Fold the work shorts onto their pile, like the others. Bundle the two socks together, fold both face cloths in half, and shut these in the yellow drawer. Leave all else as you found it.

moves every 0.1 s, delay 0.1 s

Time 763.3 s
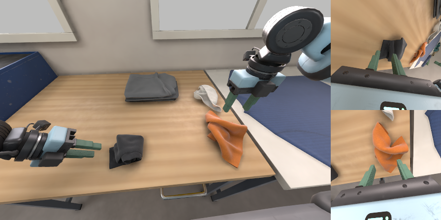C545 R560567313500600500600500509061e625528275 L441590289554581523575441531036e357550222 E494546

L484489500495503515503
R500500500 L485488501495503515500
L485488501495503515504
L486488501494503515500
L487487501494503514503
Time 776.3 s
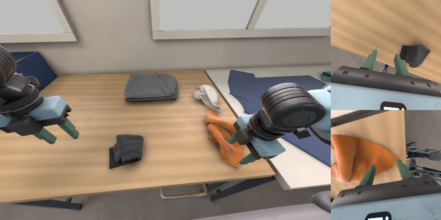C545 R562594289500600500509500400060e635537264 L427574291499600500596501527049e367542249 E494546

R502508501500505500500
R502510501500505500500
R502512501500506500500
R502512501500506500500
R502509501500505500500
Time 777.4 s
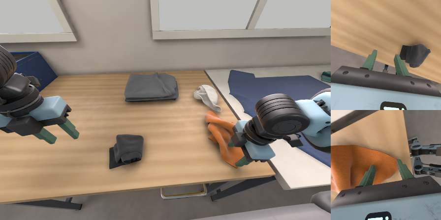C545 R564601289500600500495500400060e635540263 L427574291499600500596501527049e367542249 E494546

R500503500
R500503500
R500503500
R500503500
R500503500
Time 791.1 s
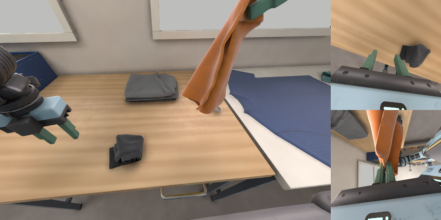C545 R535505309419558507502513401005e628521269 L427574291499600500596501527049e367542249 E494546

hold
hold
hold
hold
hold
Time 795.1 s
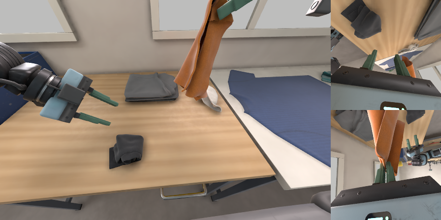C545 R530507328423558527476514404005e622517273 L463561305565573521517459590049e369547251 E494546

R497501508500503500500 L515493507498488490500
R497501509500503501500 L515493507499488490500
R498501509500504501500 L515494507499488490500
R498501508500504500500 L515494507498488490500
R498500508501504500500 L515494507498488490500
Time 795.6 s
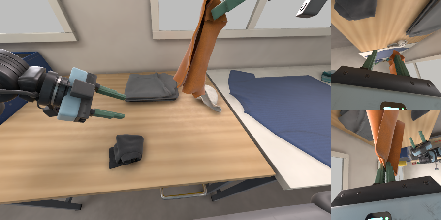C545 R528508333425558532470513406005e621517275 L471557309571561534489462592049e370548253 E494546

R498501509500504500500 L515494507499488490500
R498501509500504500500 L514493508499488490500
R497501509500504500500 L514493508498488490500e505500507
R498500508500503500500 L514494507498488490500
R498501508500503500500 L514493507499488490500
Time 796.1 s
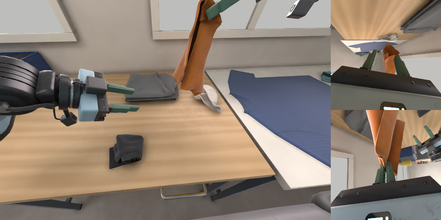C545 R527508338427558537464513408005e619516276 L479554313572549549462469587049e372550257 E494546

R498501509500504500500 L514494507499488490500
R498501509501504500500 L514494508498488490500
R498501508501504500500 L514494507498488490500
R498501508500504500500 L513493507499488490500
R498500509500504500500 L513493507499488489500
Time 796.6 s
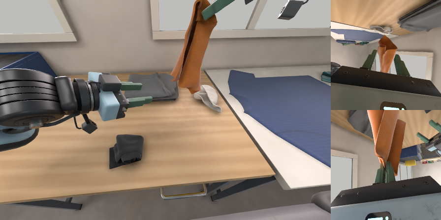C545 R526509342430558542458514410005e617515278 L486550317567537564438481576049e379555264 E494546

R497501509500503500500 L514494508498488489500
R497501508500503500500 L513494508498488490500e522511517
R498501508500504500500 L512494507499488491500e522509516
R499500507500504500500 L511494505499490492500
R499500506 L508496504499492493500
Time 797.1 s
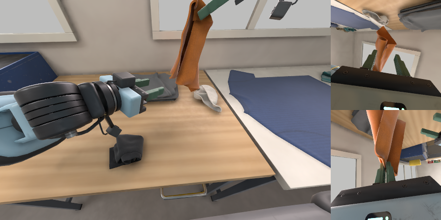C545 R525509347433558546453513413005e614514279 L493547321558528576421496561049e391562272 E494546

R499500504 L505497504499494495500
R499500502500501500500 L503499502
hold
hold
hold
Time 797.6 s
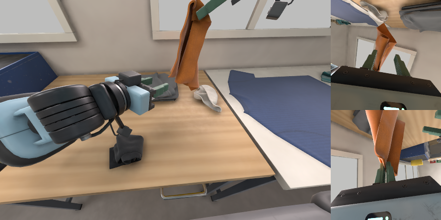C545 R524509348433558546452513413005e614514280 L495546322555526579418500557049e395563274 E494546

L500500500
hold
hold
hold
hold
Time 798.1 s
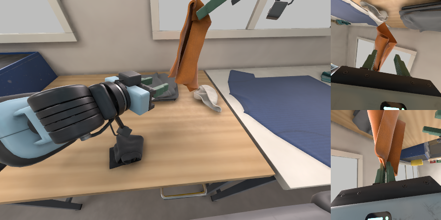C545 R524509348433558546452513413005e614514280 L495546322555526579418500557049e395563274 E494546

hold
hold
hold
hold
hold
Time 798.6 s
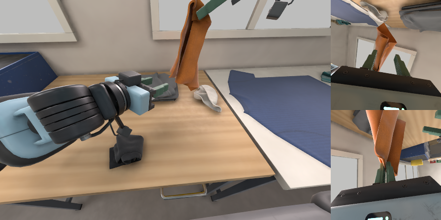C545 R524509348433558546452513413005e614514280 L494546322555526579418500557049e395563274 E494546

hold
hold
hold
hold
hold
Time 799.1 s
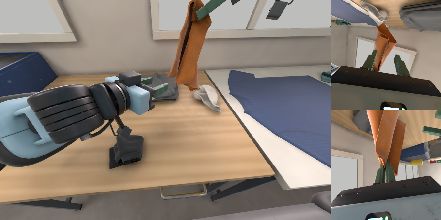C545 R524509348433558546452513413005e614514280 L494546322555526579418500557049e395563274 E494546

hold
hold
hold
hold
hold
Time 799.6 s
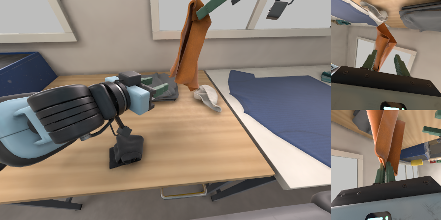C545 R524509348433558546452513413005e614514280 L494546322555526579418500557049e395563274 E494546

hold
hold
hold
hold
hold
hold
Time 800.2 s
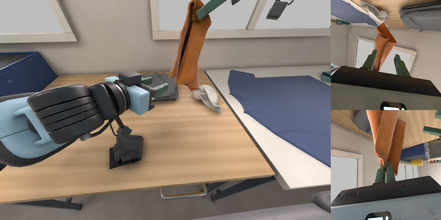C545 R524509348433558546452513413005e614514280 L494546322555526579418500557049e395563274 E494546

hold
hold
hold
hold
hold
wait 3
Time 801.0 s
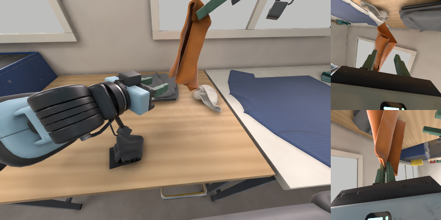C545 R524509348433558546452513413005e614514280 L494546322555526579418500557049e395563274 E494546

hold
hold
hold
hold
hold
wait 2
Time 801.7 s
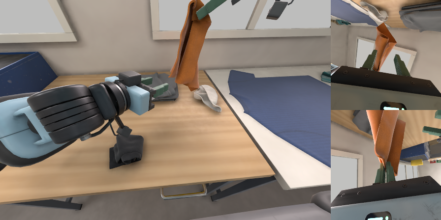C545 R524509348433558546452513413005e614514280 L494546322555526579418500557049e395563274 E494546

hold
hold
hold
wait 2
L501501503
L503502507500500500497
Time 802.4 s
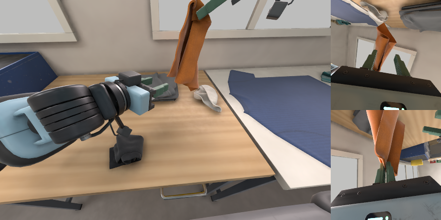C545 R524509348433558546452513413005e614514280 L495546322555526579418500557049e395563275 E494546

L505503512501501499500
L506504515501502499500
L507505517501502499500
R500500500 L508504519501502499495
L508504519501502499500e505501503
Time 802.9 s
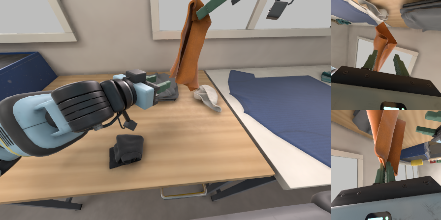C545 R524509348433558546452513413005e614514280 L498549329557524578419500559041e398566275 E494546

L508505519501502499497e505500503
L508505519501502500500
L507505519501502500497
L507504518501502499500
L507504516501501499500
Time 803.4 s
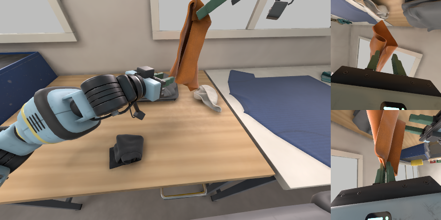C545 R524509348433558546452513413005e614514280 L502551340561522576422500562035e401566277 E494546

L505503512501501499500
L503502508
L502501504
hold
hold
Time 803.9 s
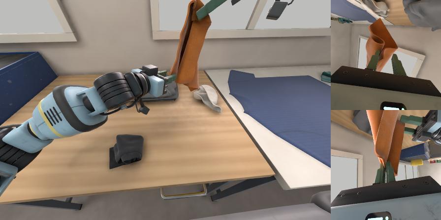C545 R524509348433558546452513413005e614514280 L504552345562521576423500563035e403567278 E494546

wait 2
L501499501500500500497
L503499502
L504498502
L504499502
L504499502
